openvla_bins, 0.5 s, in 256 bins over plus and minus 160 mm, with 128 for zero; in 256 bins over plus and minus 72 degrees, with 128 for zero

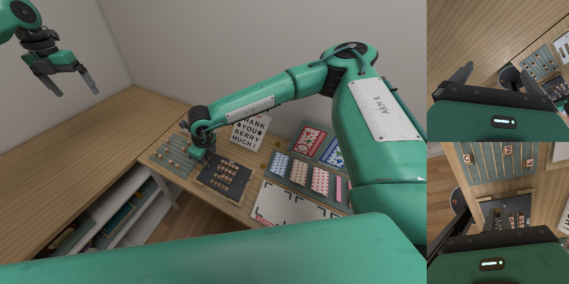R -36 76 566, 0 65 76, 50 -66 56, 13. L -478 -177 498, 0 65 76, 99 -9 8, 110. Camera 562, 0 -65 -76

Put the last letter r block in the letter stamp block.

170 157 126 128 128 128 19 128 128 128 128 128 128 255
